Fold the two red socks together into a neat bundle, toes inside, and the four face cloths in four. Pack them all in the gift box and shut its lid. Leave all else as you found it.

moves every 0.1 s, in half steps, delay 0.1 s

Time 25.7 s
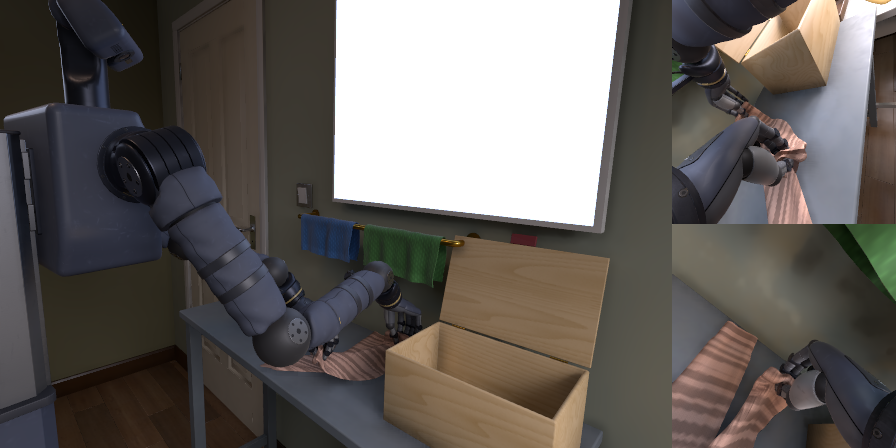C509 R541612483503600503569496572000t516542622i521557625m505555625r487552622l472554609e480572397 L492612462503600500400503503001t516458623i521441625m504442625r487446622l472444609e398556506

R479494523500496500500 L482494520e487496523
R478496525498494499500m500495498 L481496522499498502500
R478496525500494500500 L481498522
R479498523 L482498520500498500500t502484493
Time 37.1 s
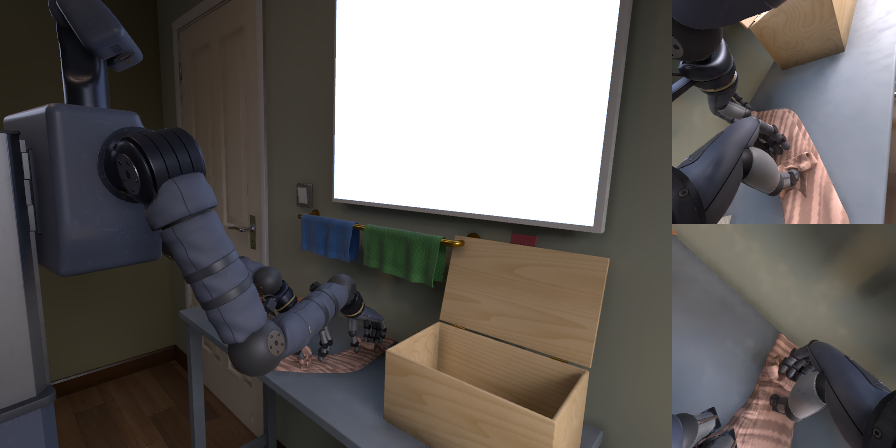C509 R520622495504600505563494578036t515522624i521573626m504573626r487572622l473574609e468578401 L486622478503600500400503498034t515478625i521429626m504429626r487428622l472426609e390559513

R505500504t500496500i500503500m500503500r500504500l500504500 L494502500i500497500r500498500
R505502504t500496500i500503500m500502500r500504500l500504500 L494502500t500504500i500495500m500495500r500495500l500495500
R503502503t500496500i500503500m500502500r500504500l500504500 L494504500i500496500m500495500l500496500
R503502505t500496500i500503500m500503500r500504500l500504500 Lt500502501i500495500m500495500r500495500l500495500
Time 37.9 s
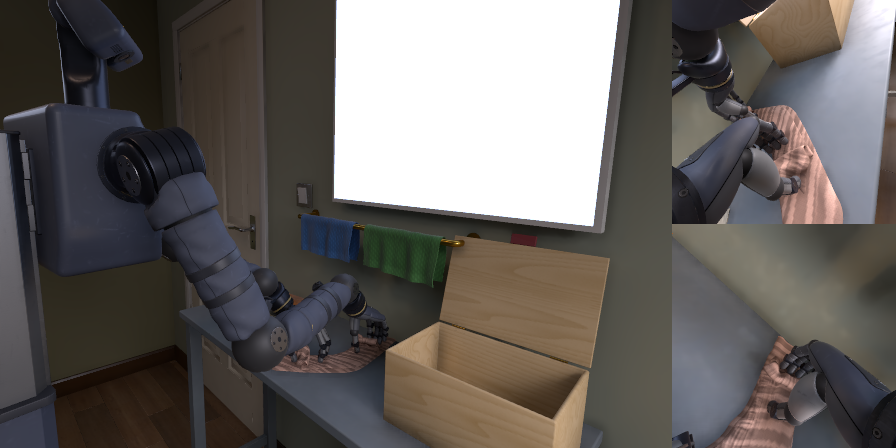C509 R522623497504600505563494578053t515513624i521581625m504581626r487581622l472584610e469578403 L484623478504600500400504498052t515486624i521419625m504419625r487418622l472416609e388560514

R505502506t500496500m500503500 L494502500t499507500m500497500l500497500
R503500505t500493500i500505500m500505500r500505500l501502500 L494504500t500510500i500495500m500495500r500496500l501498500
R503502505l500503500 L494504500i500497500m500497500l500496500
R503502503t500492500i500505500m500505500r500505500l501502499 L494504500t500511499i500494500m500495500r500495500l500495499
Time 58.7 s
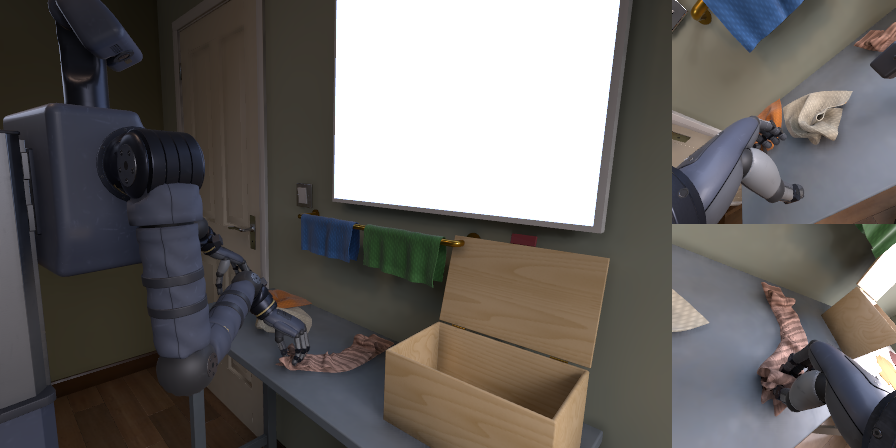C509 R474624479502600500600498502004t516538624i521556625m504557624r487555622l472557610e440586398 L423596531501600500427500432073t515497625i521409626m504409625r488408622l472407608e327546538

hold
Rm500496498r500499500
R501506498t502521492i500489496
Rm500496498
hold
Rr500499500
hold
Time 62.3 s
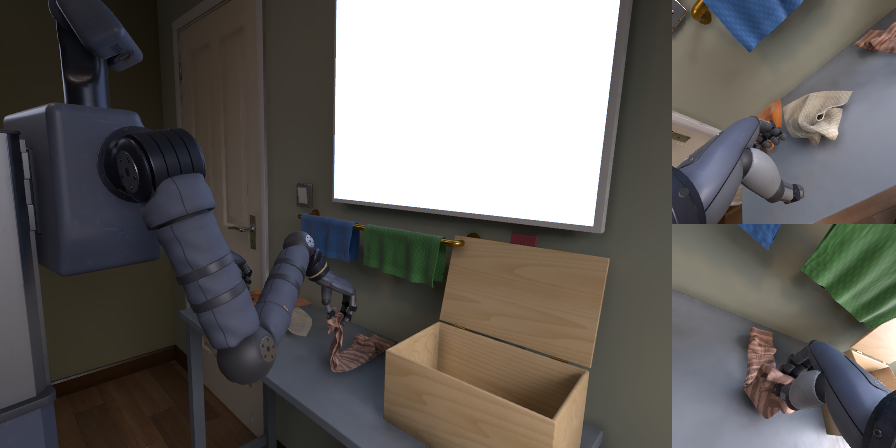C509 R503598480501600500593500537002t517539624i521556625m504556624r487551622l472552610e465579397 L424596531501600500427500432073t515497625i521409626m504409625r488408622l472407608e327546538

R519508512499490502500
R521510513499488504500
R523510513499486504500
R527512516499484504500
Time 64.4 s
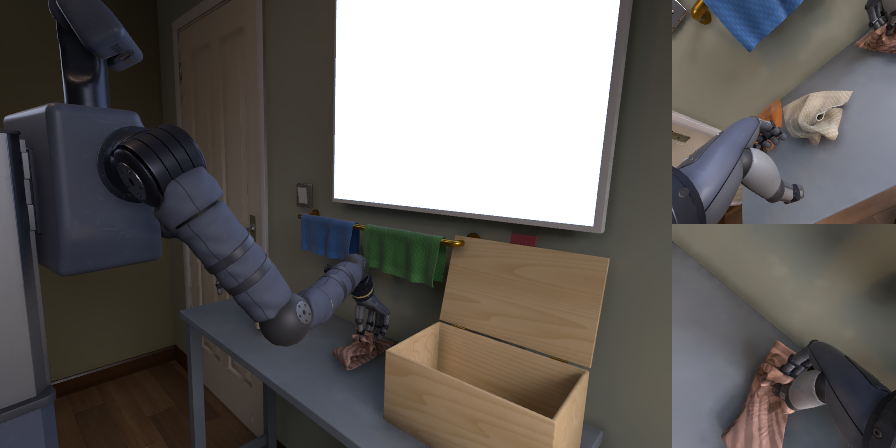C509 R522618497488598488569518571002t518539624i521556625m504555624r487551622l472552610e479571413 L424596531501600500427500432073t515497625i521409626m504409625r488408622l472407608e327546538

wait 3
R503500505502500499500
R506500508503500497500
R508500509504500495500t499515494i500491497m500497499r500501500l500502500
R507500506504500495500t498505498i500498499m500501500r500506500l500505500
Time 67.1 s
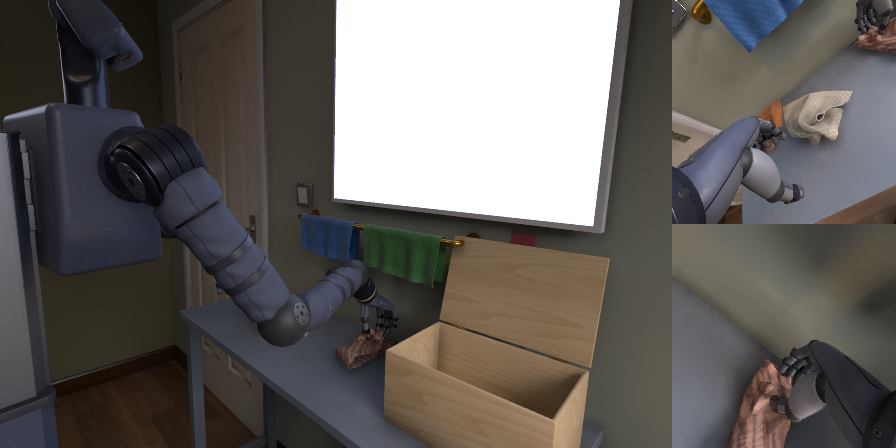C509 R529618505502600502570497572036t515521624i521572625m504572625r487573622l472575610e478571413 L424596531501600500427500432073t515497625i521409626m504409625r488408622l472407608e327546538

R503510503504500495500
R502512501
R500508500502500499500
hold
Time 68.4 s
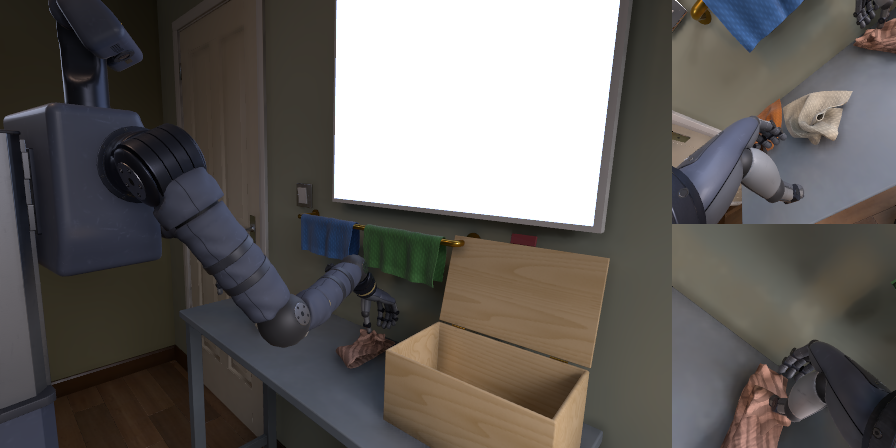C509 R530613505504600503570495572036t516521624i521573625m504572625r487573622l472575610e478571413 L424596531501600500427500432073t515497625i521409626m504409625r488408622l472407608e327546538

R483482480500506500500
R473484471501508498500t499497500i500502500m500503500r500503500l500503500
R463488462501510498500e485516460
R460490459502510501500t500498500i500502500m500502500r500502500l501502500
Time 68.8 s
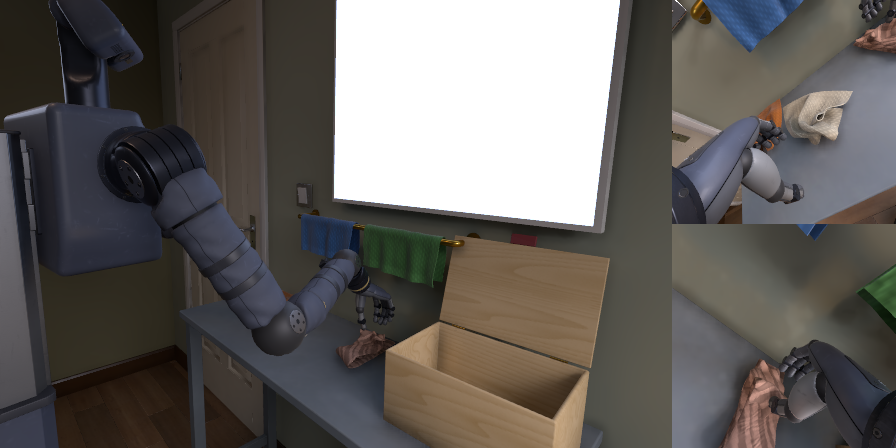C509 R525609500505600504573494568041t515519624i521575625m504575626r487575622l472577610e477573408 L424596531501600500427500432073t515497625i521409626m504409625r488408622l472407608e327546538

R461494461502510501500
R465500465501510498500t500498500i500502500m500502500r500502500l500502500
R466506465501510498500
R466510465500510500500t500498500
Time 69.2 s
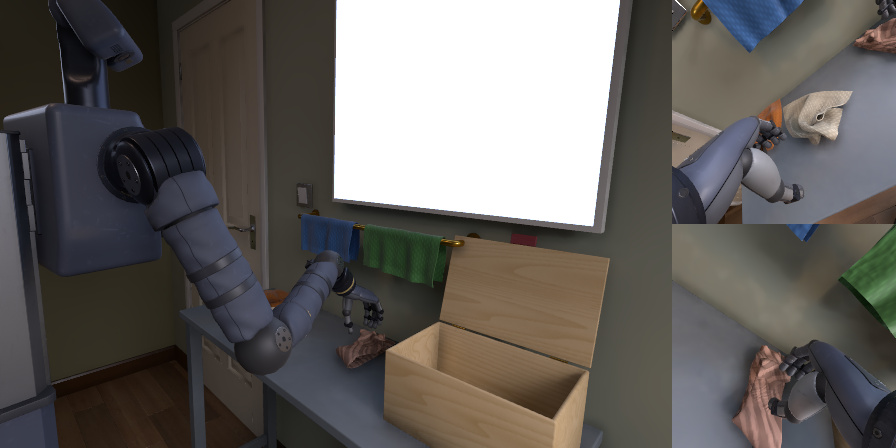C509 R517608492506600505578492562044t515517624i521577626m504577626r487577622l472579610e472577399 L424596531501600500427500432073t515497625i521409626m504409625r488408622l472407608e327546538

R466514467501508498500i500501500
R466518467501508498500m501501500r500501500
R466522467501508498500
R468524468501508498500
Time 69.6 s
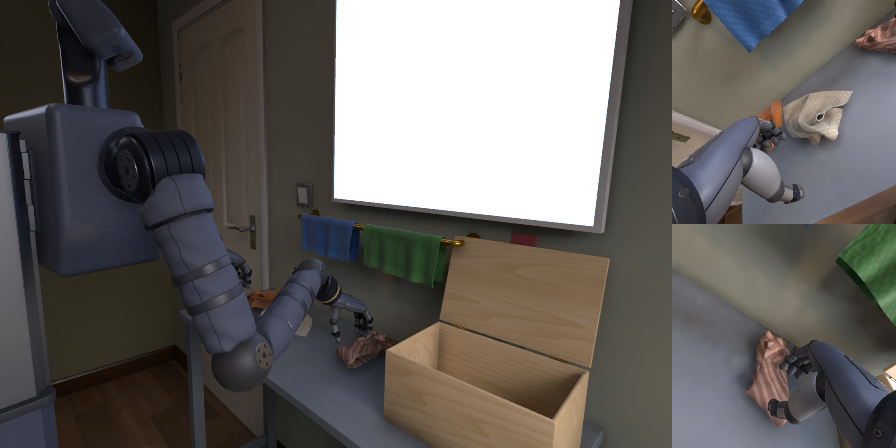C509 R509611484508600505582491556047t515516624i521578625m504578626r487578622l472580610e465580392 L424596531501600500427500432073t515497625i521409626m504409625r488408622l472407608e327546538

R479516479
R493506494500502500500
hold
hold
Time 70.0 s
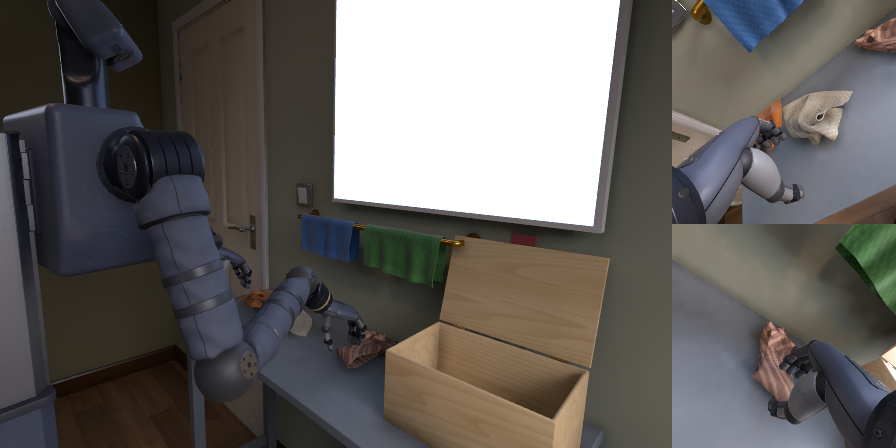C509 R506614481509599505584490554047t515516624i521578625m504578626r487579622l472580610e460581387 L423596531501600500427500432073t515497625i521409626m504409625r488408622l472407608e327546538

R502504501501502498500t500501500m500499500r500497500l500498500
R503506503501506496500t500506500i500497500m500498500r500494500l500494500
R503510505503508497500t500504500i500496500m500496500r500497500l500499500
R503514505503508497500t500505500i500495500m500495500r500495500l500497500
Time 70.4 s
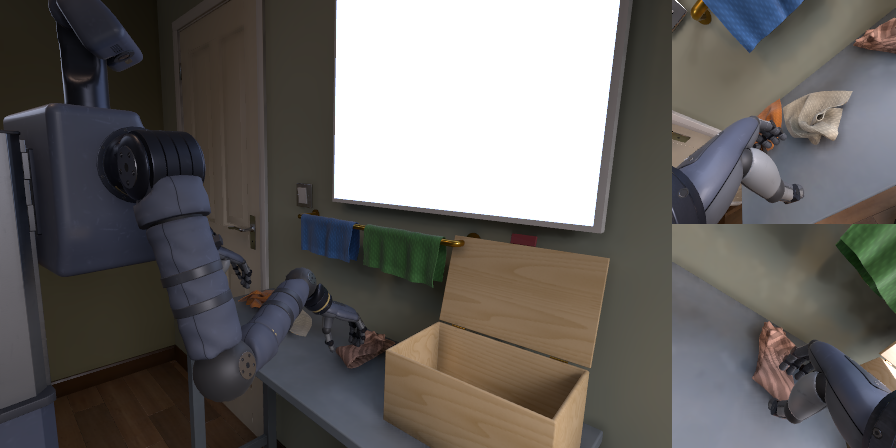C509 R506615481511599506585488551043t515519624i521576626m504577626r487575622l472576610e459581388 L424596531501600500427500432073t515497625i521409626m504409625r488408622l472407608e327546538

R501516502t500504500i500495500m500494500l500497500
R502518501501502498500i500498499m500499499
R502518501501502498500t501511498i500494499m500497499
R500518500t500502500i500498500m500499500r500496500l500495500
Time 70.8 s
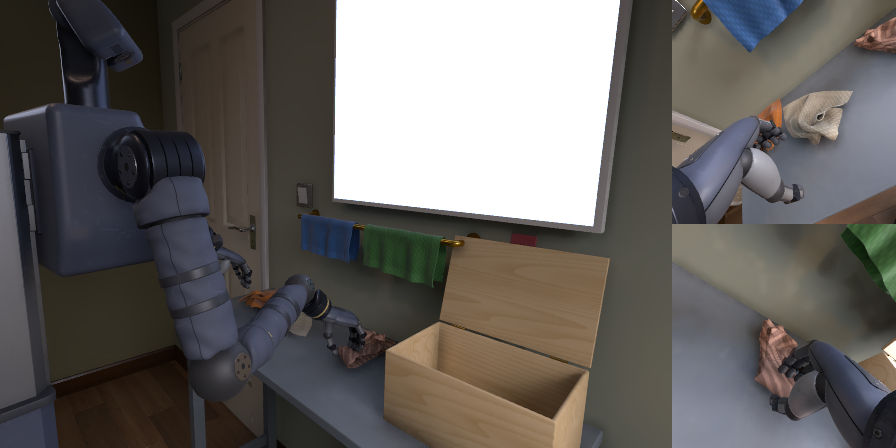C509 R507619482512599506587486548033t515523624i521571625m505572625r487571622l472573610e456582389 L424596531501600500427500432073t515497625i521409626m504409625r488408622l472407608e327546538

R500516500t500508499i500495500m500496500r500495500l500494500
R500514500t499495501i500501501m499499501r501500500l501500500
Rr500503500
Rm500501500r500503500
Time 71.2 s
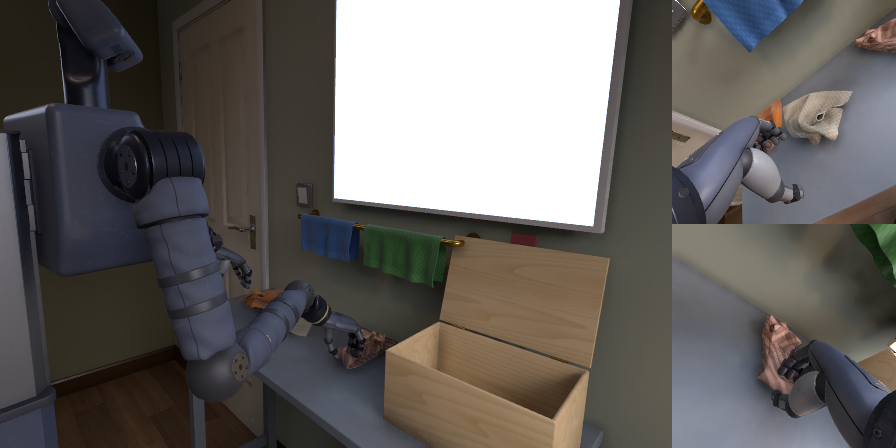C509 R507622482512599507587486548028t515526624i521569626m504570626r488569622l473571610e455582389 L424596531501600500427500432073t515497625i521409626m504409625r488408622l472407608e327546538

R500500500t500498500
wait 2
R500502500
hold
R500504500
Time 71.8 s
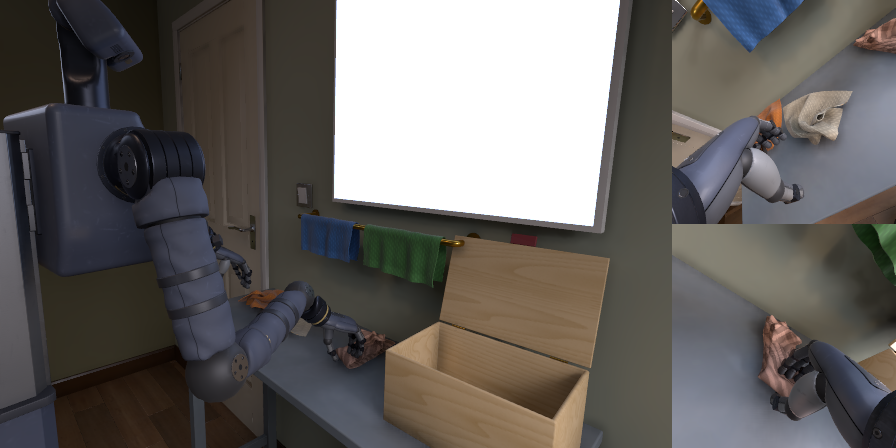C509 R507623482513599507587486548031t515524624i521569626m504570625r487570622l473572610e455582389 L424596531501600500427500432073t515497625i521409626m504409625r488408622l472407608e327546538

hold
Ri500501499
R500502500
hold
R502504501t500502500i500498500m500498500r500497500l500498500
R504502501499500502500t501505499i500499500m500499500r500495500l500495500
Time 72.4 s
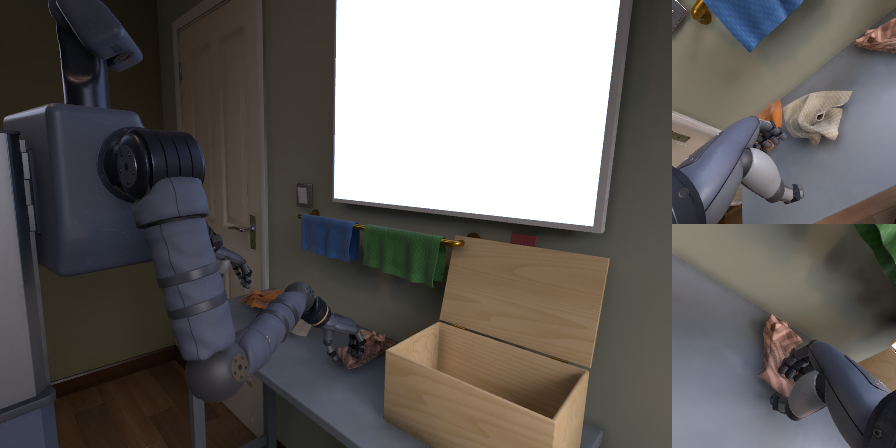C509 R507623482513599507587486548031t515524624i521570625m504570625r487570622l473572610e455582390 L424596531501600500427500432073t515497625i521409626m504409625r488408622l472407608e327546538

R504502501499500504500t500503500i500500501m500498500r500497500l500498499
R506502502498500506500t500503500i500497500m500496500r500497500l500497499
R506502502498500506500t500502501i500497501r500496500l500496500
R505502504496500505500t500503500i500496500m500496500
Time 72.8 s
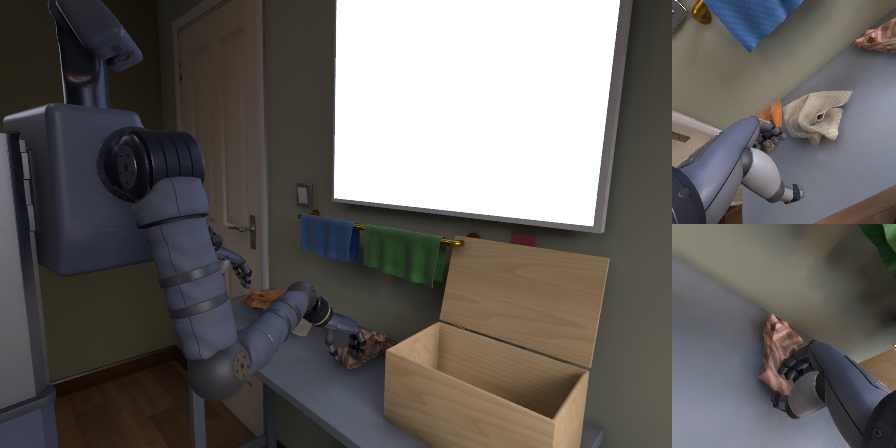C509 R508623482510599506587488548024t515527624i521567625m504567625r487566622l473569609e456582390 L423596531501600500427500432073t515497625i521409626m504409625r488408622l472407608e327546538

R505504504t500504500i500496500m500496500r500495500l500496500
R505504504497500503500t500505500i500496500l500497500
R506504502498500506500i500497501m500497501r500495500l500495500
R506506502498500506500t500505500i500496501m500497501
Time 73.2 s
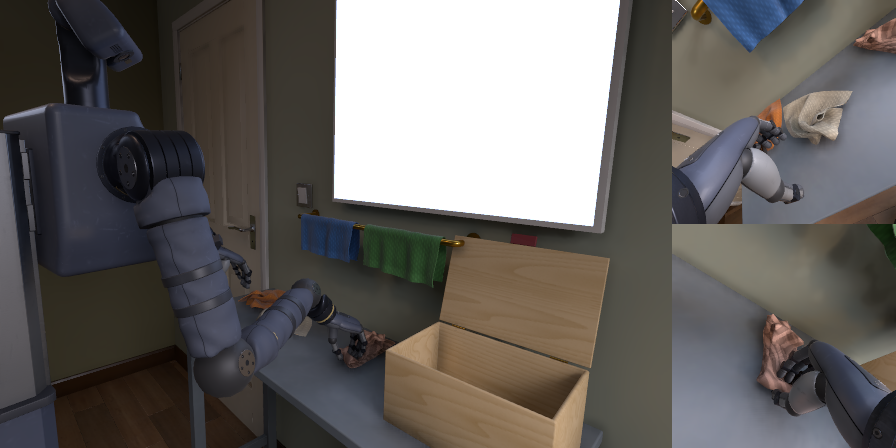C509 R509623483508600504587491548016t515531624i521561625m504562624r487561622l473563609e458582392 L423596531501600500427500432073t515497625i521409626m504409625r488408622l472407608e327546538

R505506504496500505500t500505500i500495500m500496501r500494500l500495500
R506506502496500505500t500506500i500494500m500496501r500494500l500495500
R504506501t500506500i500494500m500496501r500494500l500495500
R502506501497500503500t500508499i500494500m500495500r500494500l500495500
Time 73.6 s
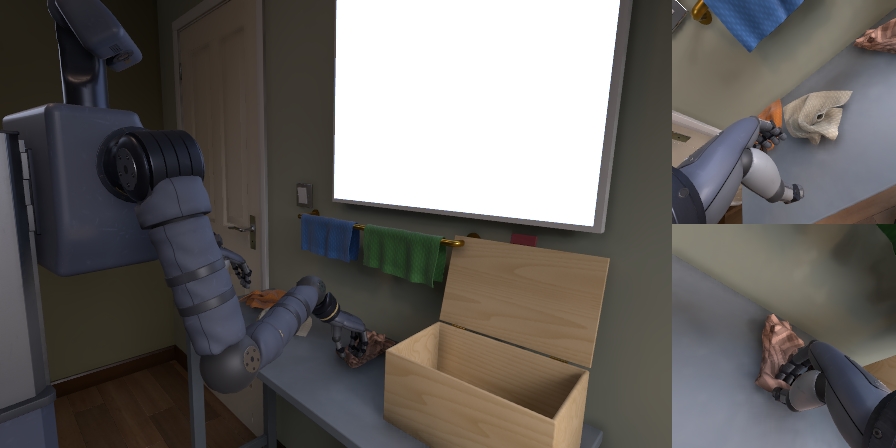C509 R510623484504600503587495548007t515534625i521556626m504557625r487555622l472557609e460582394 L423595531501600500427500432073t515497625i521409626m504409625r488408622l472407608e327546538

Rt500504499i500493499m500494500r500494499l500494500
Ri500493498m500494499l500495500
Rt500506498i500496499m500498499
Rt501516496i499493498m500498499
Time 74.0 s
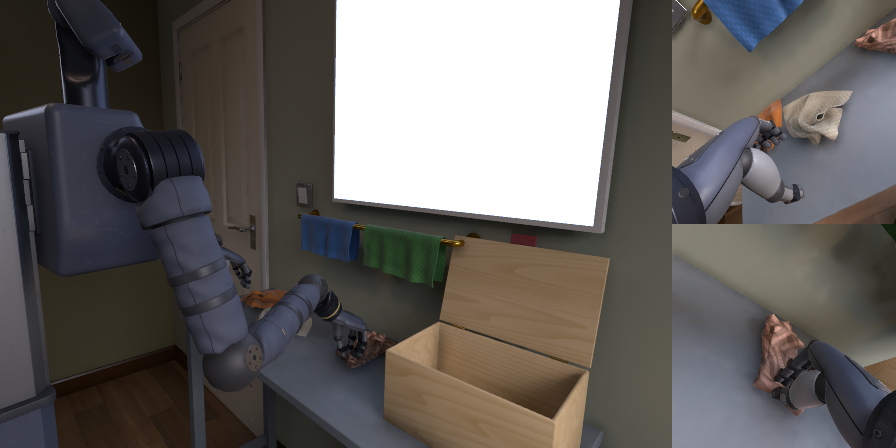C509 R510623484503600502587496548004t515533626i522552626m504553626r487548622l472551610e460581395 L423596531501600500427500432073t515497625i521409626m504409625r488408622l472407608e327546538

R498506499t502524493i498490496m500496498
Rt502528490i498487495m500494497
hold
Rt503527490i499485494
hold
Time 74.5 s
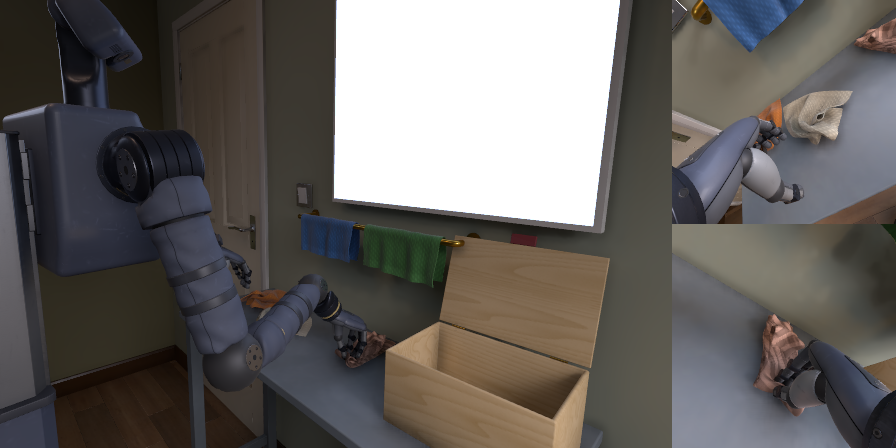C509 R510623484503600502587496548002t514535626i520552626m503553625r487548621l472549609e460581395 L423596531501600500427500432073t515497625i521409626m504409625r488408622l472407608e327546538

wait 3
R501506498
hold
R500500500500500500500m501494497
R499494498503500497500t503522492i501488496m501496498r500501500l500501500
R495486494504502493500t502514496i501494498m501498499r500503500l500504500
R493482494505502491500t501497498i501508499m500508499r500514501l500512500
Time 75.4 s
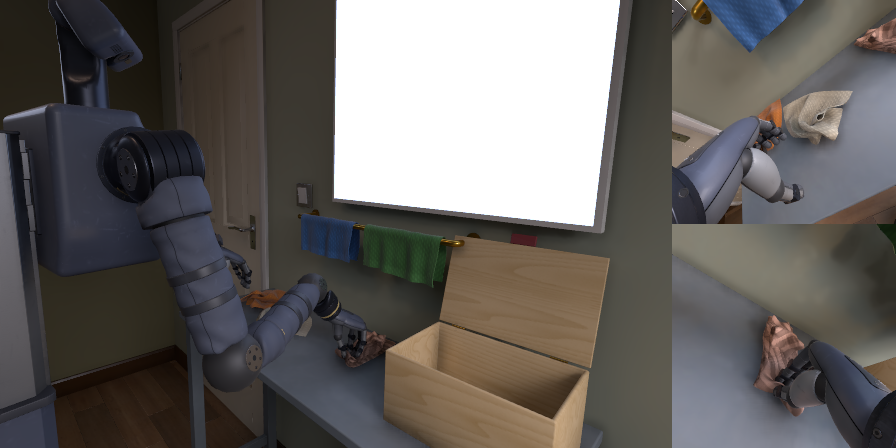C509 R510622483505600503587494548001t514537626i521553626m504554626r487548621l472550609e459582393 L424596531501600500427500432073t515497625i521409626m504409625r488408622l472407608e327546538

R490484493508500488500t500501499i500501499m500501500r500505500l500507500
R490488493508500486500t500495499i500511500m500507500r501510500l500511500
R488494492508500486500t500498500i500505499m500502500r501503500l500504500
R487496494509500484500t500489499i499512498m500510500r500511500l500510500
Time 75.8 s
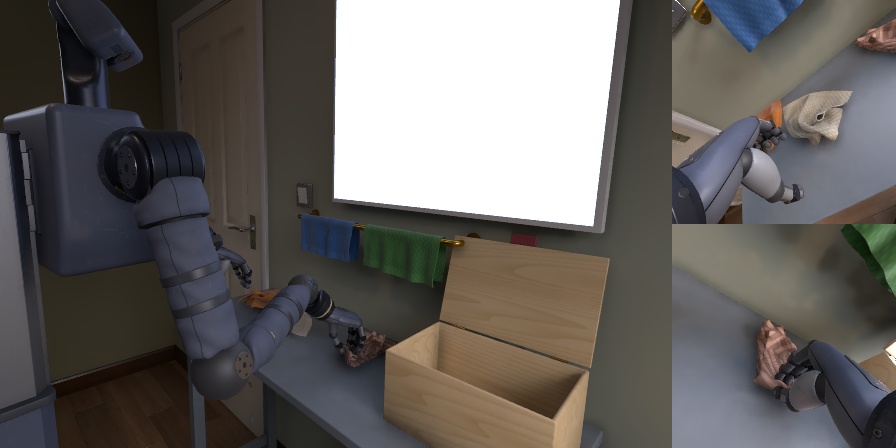C509 R509619482513599507587485547008t515535625i521558626m504558626r487557622l472559609e456582390 L424596531501600500427500432073t515497625i521409626m504409625r488408622l472407608e327546538

R488496492509500482500t500498500i500500499m500501500r500502500l500501500
R488498492509500482500t500493500i500506500m500507500r500508500l500508500
R488500492509500482500t500497500i500502501m500504500r500504500l501504500
R490502493509500484500t500495500i500505501m500506500r500506500l501506500
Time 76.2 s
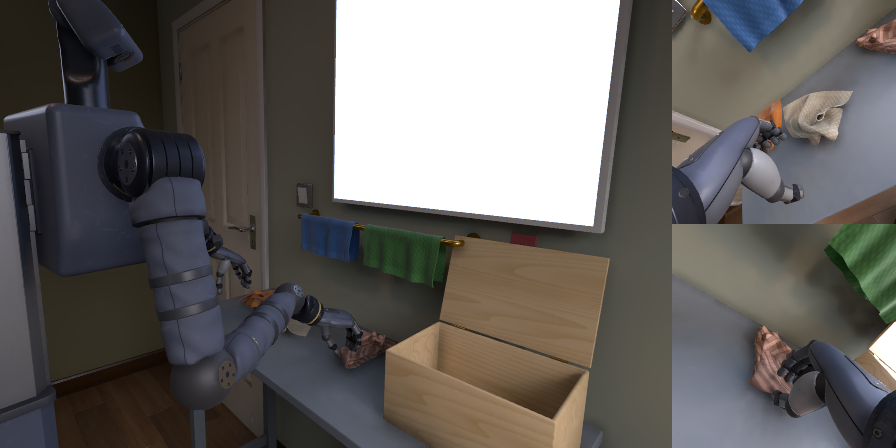C509 R506618481526596514584471546021t515529624i521565625m504564626r488565622l472566610e450583385 L424596531501600500427500432073t515497625i521409626m504409625r488408622l472407608e327546538

R490506493509500484500t500498500i500501500m500502500r500502500l500502500
R492510493509500484500t500497500i500502500m500503500r500502500l500503500
R492512493508500486500
R493512494505500489500
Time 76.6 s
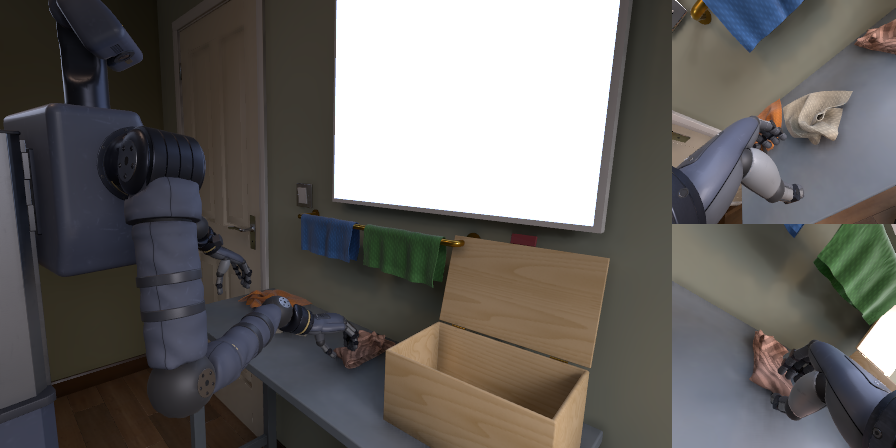C509 R505619480537590521579457543030t515524624i521569625m504569625r488570622l472572610e444583381 L424596531501600500427500432073t515497625i521409626m504409625r488408622l472407608e327546538

R495510496505500491500
R497506497504500495500
hold
hold
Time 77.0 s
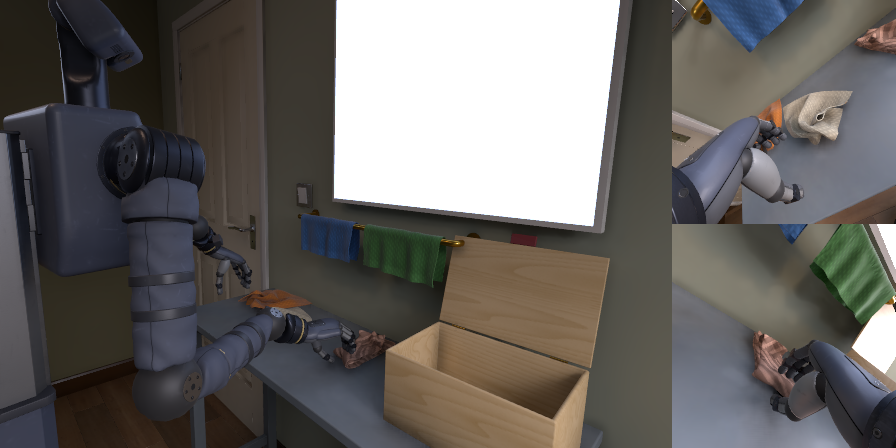C509 R504620479543587524576450542033t514523624i521570625m504571626r487571622l473573610e440583380 L424596531501600500427500432073t515497625i521409626m504409625r488408622l472407608e327546538

R509504505501500498500
R517508511
R521508513
R517504511t501501500i500499500m500499500r500498500l500498500
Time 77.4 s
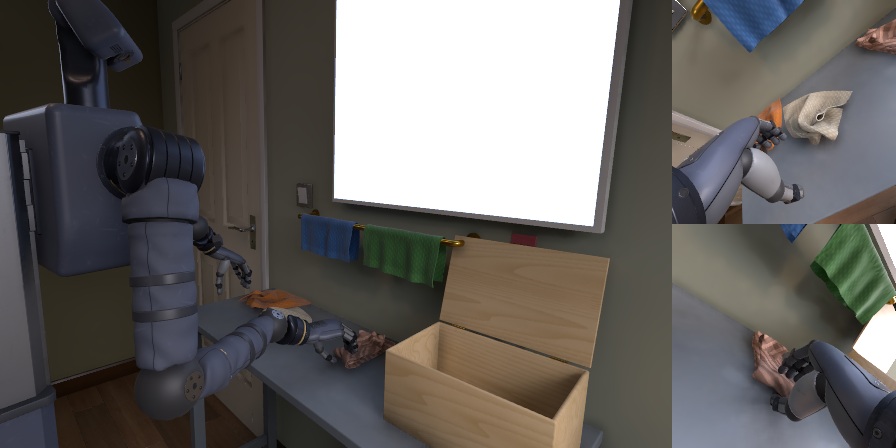C509 R505621480544586524576450541033t514523624i521570625m504571626r487571622l473573610e441584381 L423596531501600500427500432073t515497625i521409626m504409625r488408622l472407608e327546538

R513506506t501505499i500497499m500498499
R508506502501500498500t501511498i500494499m500496499r500496500l500496500
R504504501t501515496i500492498m500495498r500495500l500495500e506500502
R503502503501500498500t501516496i500492498m500495499l500495500e506500502
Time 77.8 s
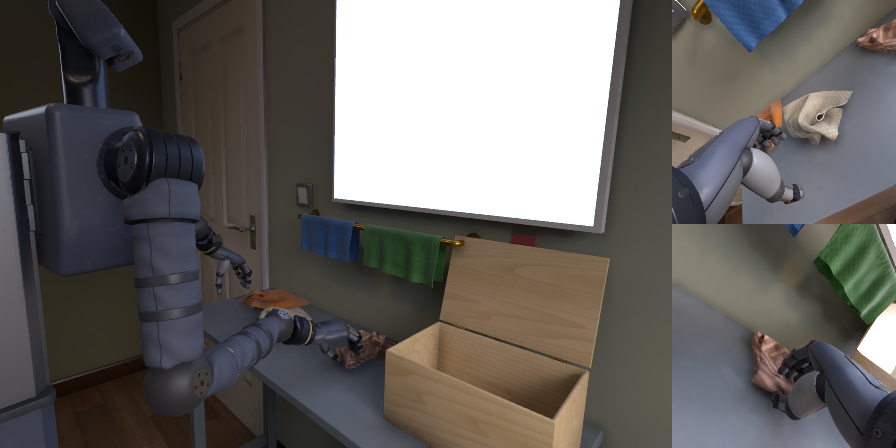C509 R508622481544586524576449541024t515529623i521567625m504569625r488569622l473571610e442584383 L423596531501600500427500432073t515497625i521409626m504409625r488408622l472407608e327546538

R503502503501500498500i500493498m500496499r500496500l500495500e503500503
R503502503501500498500t501507498i500495499m500497500r500497500
R502502501501500496500i500494499m500497500r500497500l500497500
R502502501t501506498m500497500r500497500l500497500
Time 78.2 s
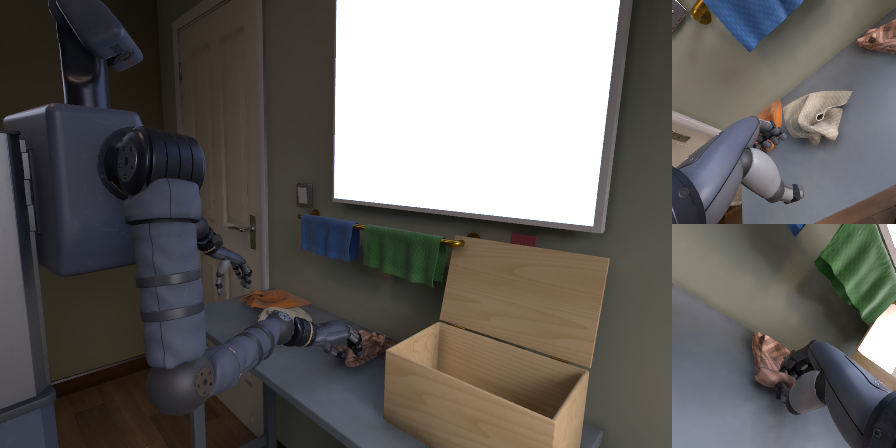C509 R509623482546585525575448541007t516541620i521561623m504564624r488563622l472565610e443584384 L424596531501600500427500432073t515497625i521409626m504409625r488408622l472407608e327546538

R504504501t501507498i499494498m500496499
R506502502502500499500i499493499r500498500l500498500
R504504501t501508497i499493498r500498500l500498500
R501504502501500498500i500492498m501497499r500498500
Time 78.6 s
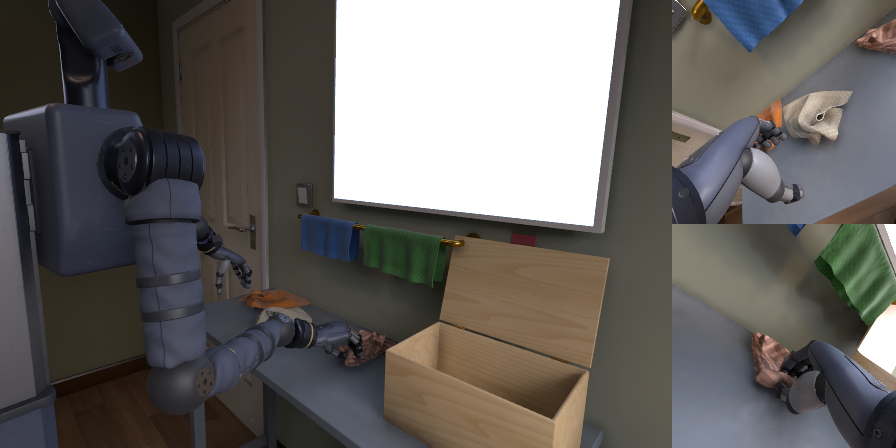C509 R510623482547584526574446540005t516541621i521561624m504562624r488560622l472562610e443584384 L424596531501600500427500432073t515497625i521409626m504409625r488408622l472407608e327546538

R501502502t501509497m501496499r500498500l500498500
R502504501501500498500
R502504501
Rt501510497i499491498r500499500
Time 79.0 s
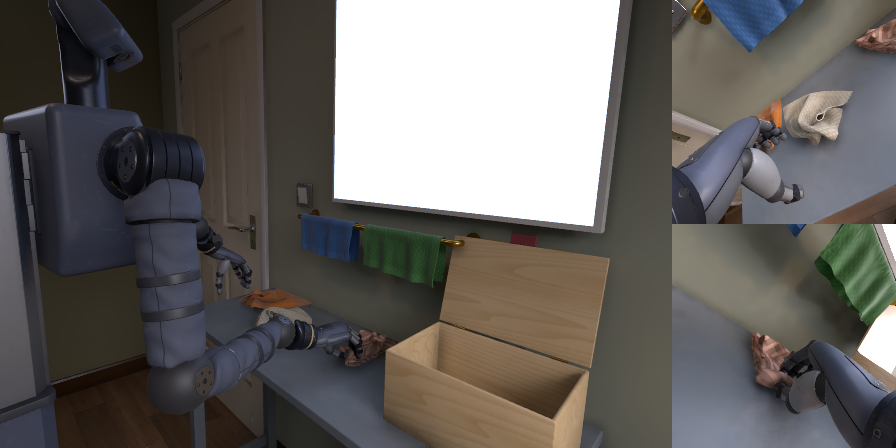C509 R510624483548584526573445540004t516541621i521560624m504561624r488558622l472560610e443584385 L423596531501600500427500432073t515497625i521409626m504409625r488408622l472407608e327546538

Rm500496499
Rl500499500
Rt501511496i500490497m500495499r500498500l500498500
hold
hold
Ri500489496m500495498
Rt501512495r500499499l500499500
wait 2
R505492504499498504500r500499500
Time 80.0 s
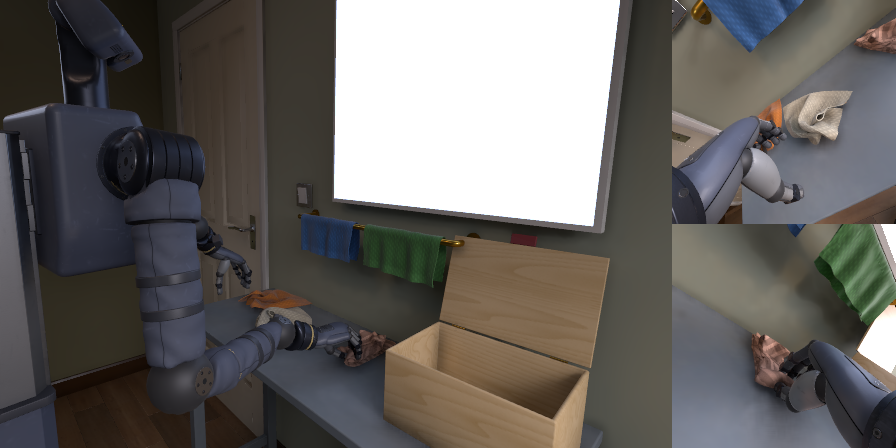C509 R510624483548583526573445540004t516541622i522560625m504560625r487556622l472557610e443584385 L423596531501600500427500432073t515497625i521409626m504409625r488408622l472407608e327546538

R510480507496498507500
R512474510495496509500
R511470512495496511500
R513470514495494511500
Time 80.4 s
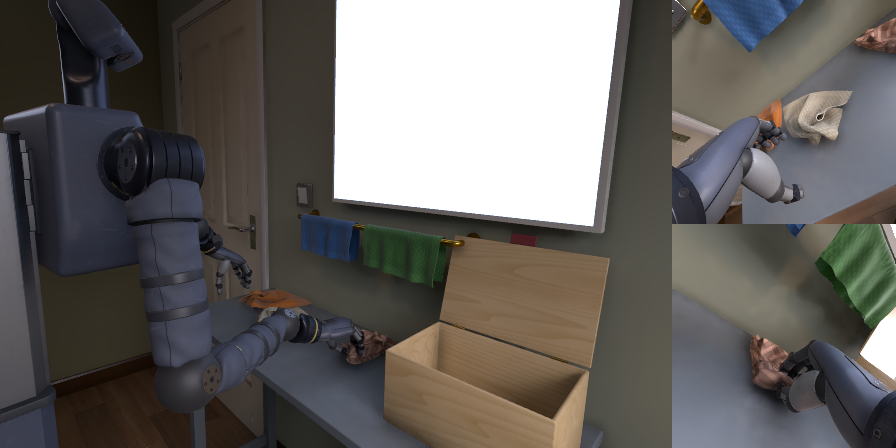C509 R512620484544586525575449543004t516541622i522560625m504560625r487555622l472557610e446584385 L424596531501600500427500432073t515497625i521409626m504409625r488408622l472407608e327546538

R514470515493492510500
R516470517492492512500
R518470518492492514500
R519472520492490514500
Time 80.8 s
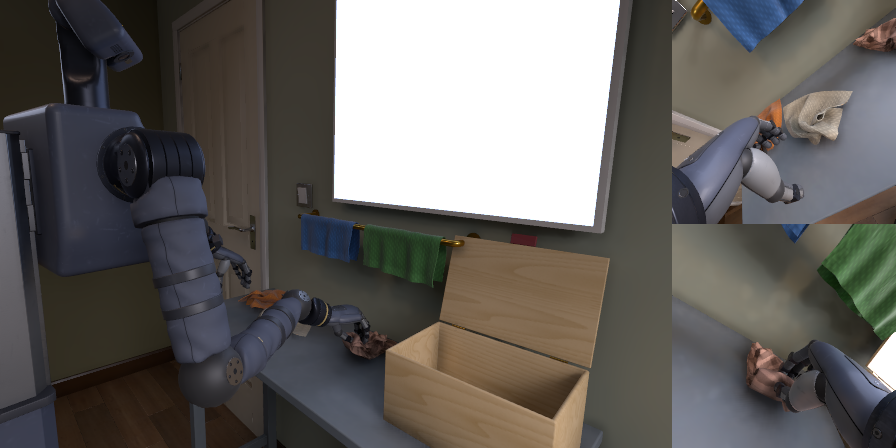C509 R515614487535591522577458549004t517541622i522559625m504560625r487555622l472557610e455582387 L424596531501600500427500432073t515497625i521409626m504409625r488408622l472407608e327546538

R519476520490488514500
R519484520490488514500
R518490522490488514500
R520492523490486512500
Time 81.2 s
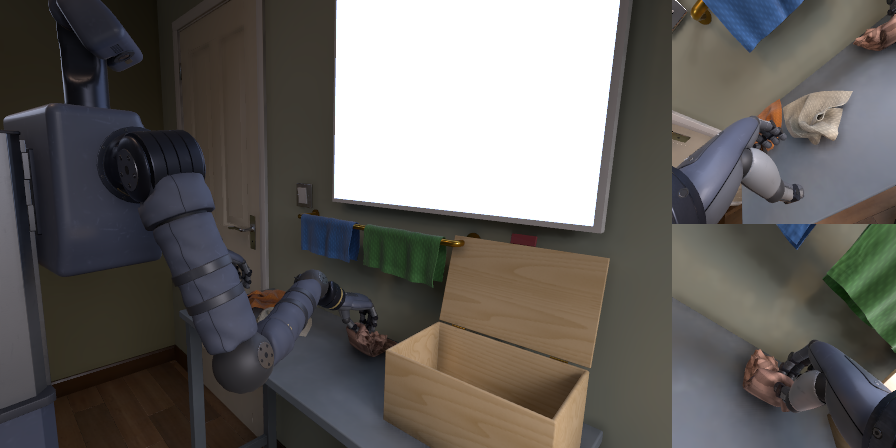C509 R518609492524596518576470558004t517540622i522559625m504560624r487555622l472557610e467579391 L424596531501600500427500432073t515497625i521409626m504409625r488408622l472407608e327546538

R522494523490486512500t500513495m500495499
R520496523490486512500
R518496522490486512500r500499500
R520496523491488510500t500514495l500499500
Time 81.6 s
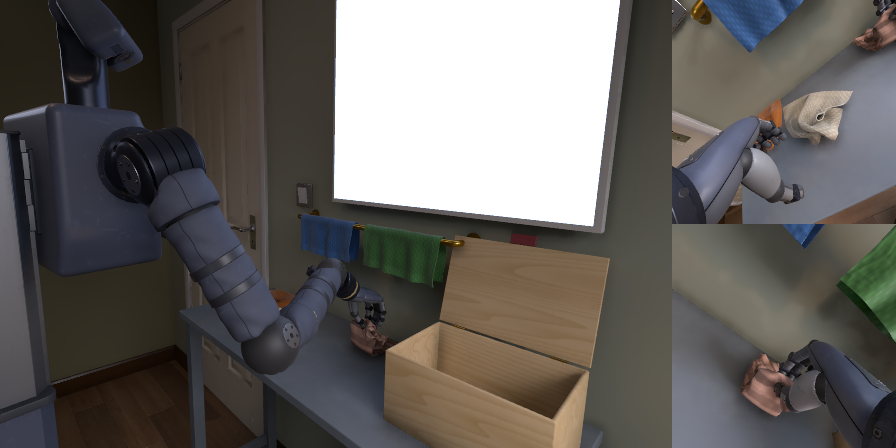C509 R522609497513598512571482568004t517540622i522559625m504559625r487555622l472557610e476574397 L424596531501600500427500432073t515497625i521409626m504409625r488408622l472407608e327546538

R520498523491488508500i499489497
R518506522491486508500
R517510522493488508500t500515494m500495498r500499500
R515514521494490507500i499489496l501499500
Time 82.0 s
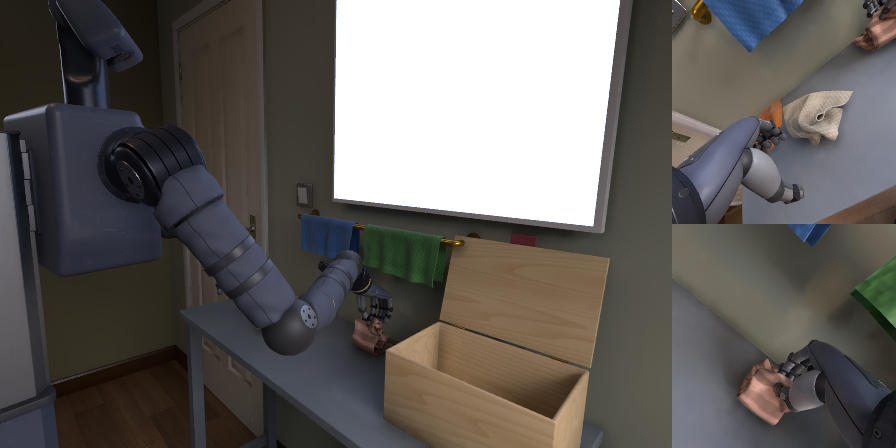C509 R527609501505600506565492576004t517540623i522559625m504558625r487554622l472556610e483569404 L424596531501600500427500432073t515497625i521409626m504409625r488408622l472407608e327546538

R513518519494490505500t500516494
R514518517494490505500m501495498r500499500
R511516514495492503500i499489496
R506508508498496501500
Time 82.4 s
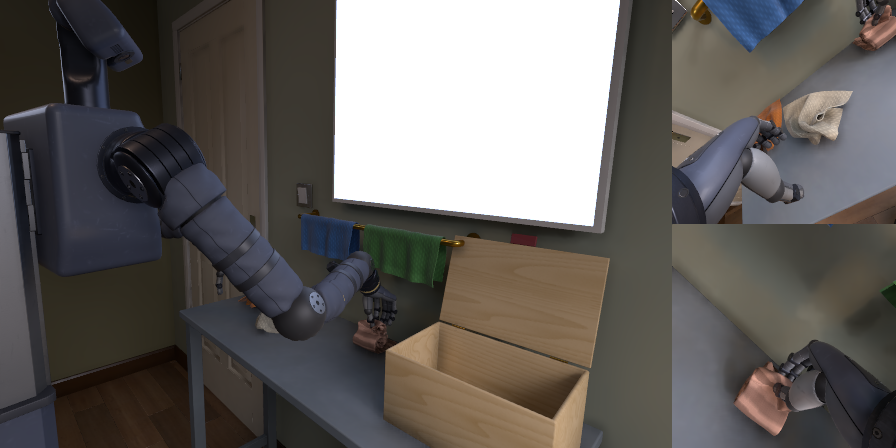C509 R530613505500600501559499581003t517540623i521558625m504558625r487553622l473555610e486566411 L424596531501600500427500432073t515497625i521409626m504409625r488408622l472407608e327546538

Ri499488496
hold
hold
R502506501m500495498r500499500l500499500
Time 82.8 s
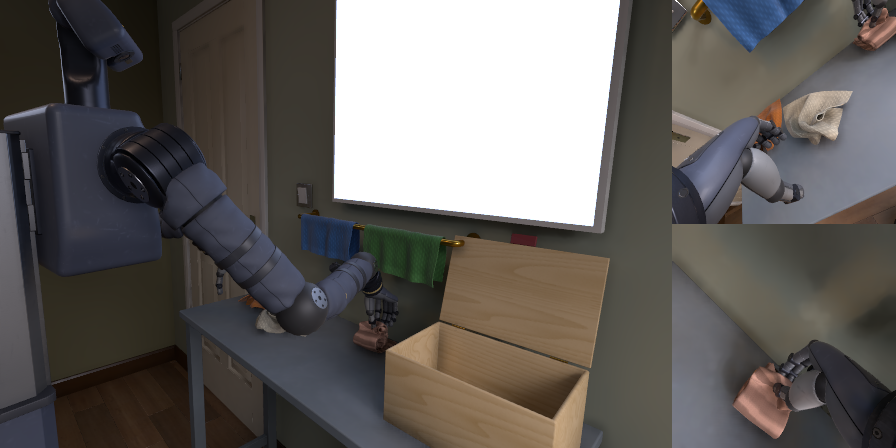C509 R530614506500600500558500582003t517540623i521558626m504558625r487553622l473555610e486565412 L424596531501600500427500432073t515497625i521409626m504409625r488408622l472407608e327546538

R503510503500502500500
R503510505
R503506505501502498500t500517493
R503504503501504498500
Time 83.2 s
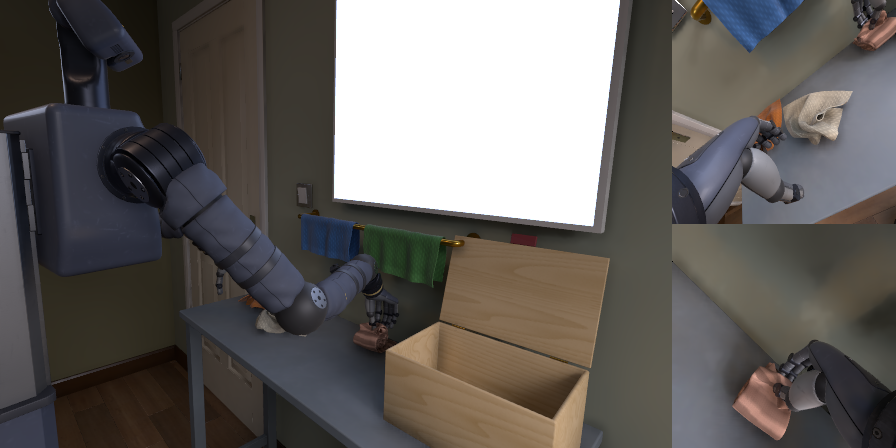C509 R531615507499600500558500581003t517539623i521558626m504557625r487552622l473554610e486566413 L424596531501600500427500432073t515497625i521409626m504409625r488408622l472407608e327546538

R503502503
R503500503t499512496i499491497m500496499r500501500l500502500
R503498503500502500500t498501500i500498499m500501500r500507500l500505500
Rt498493501i500503499m500504500r500508499l499510500
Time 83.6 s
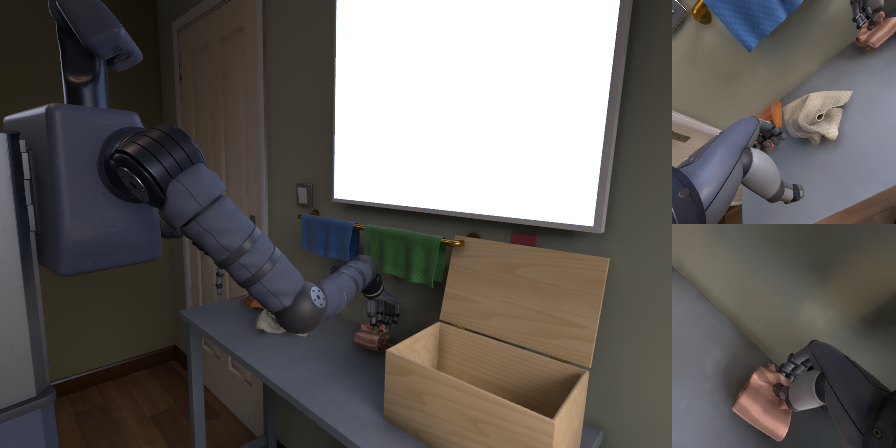C509 R532616508500600500560500580003t517539623i521558626m504558625r487552622l473554610e486566414 L424596531501600500427500432073t515497625i521409626m504409625r488408622l472407608e327546538

R501500502500502500500t498493501r500508500l500506499
R502500501500502500500t498489500i500507500m500507500r500508500l500508500
R502498501500504500500i500504500m500503500r500504500
R502494499502504501500t499491499i500504500m500504500r500505500l500506500
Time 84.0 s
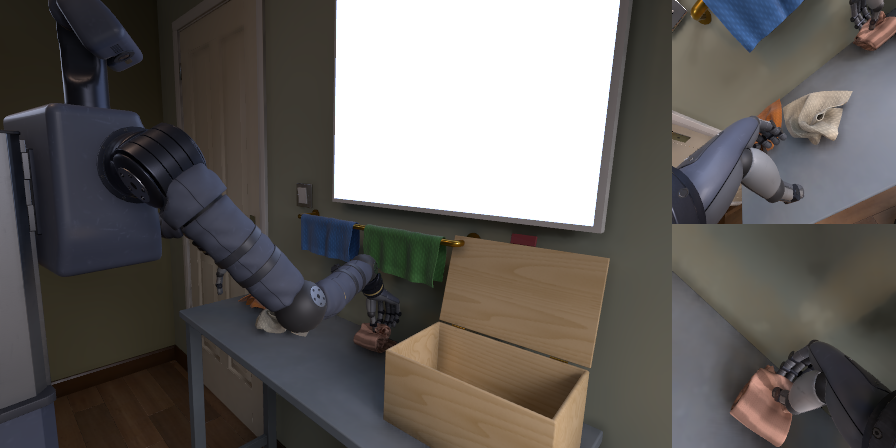C509 R532615508500600500561500579015t515532624i521562625m504562625r487562622l472563609e485565415 L424596531501600500427500432073t515497625i521409626m504409625r488408622l472407608e327546538

R501490498502504499500t500495500i500503500m500503500r500504500l500504500
R499486496501506498500t500499500
R497482497501508498500e504498493
R499488498t500502500
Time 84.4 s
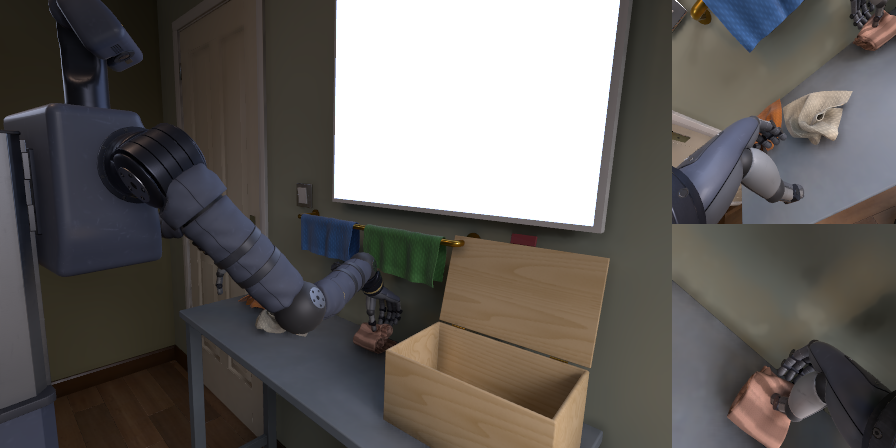C509 R532613508501600501564499577028t515524624i521567625m504567625r487568622l472569609e485566415 L424596531501600500427500432073t515497625i521409626m504409625r488408622l472407608e327546538

hold
R500500500
hold
R498498499t500498500i500502500m500502500r500502500l500503500
R490486491502502501500
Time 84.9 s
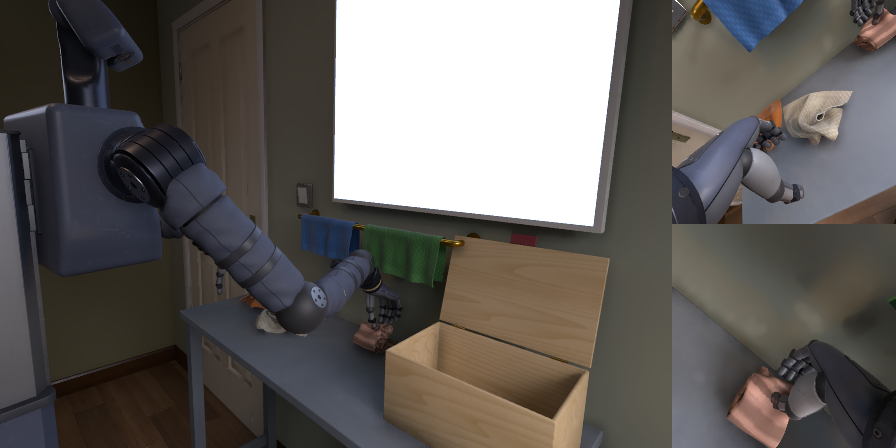C509 R532612508501600501566498575026t515526624i521567625m504568625r487568622l472569609e486565414 L424596531501600500427500432073t515497625i521409626m504409625r488408622l472407608e327546538

R484474483502506501500t500496500i500504500m500504500r500503500l500504500
R481476480
R479484479499504502500t500497500i500503500m500503500r500503500l500503500
R476494476
